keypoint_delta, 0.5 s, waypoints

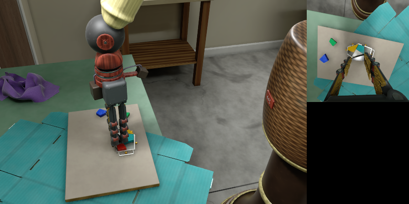R -100 529 560, 0 100 -1, 44 -1 -90, 45. Camera 584, 0 61 79, 100 0 0

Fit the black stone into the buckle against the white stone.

R500506500501500496497500504
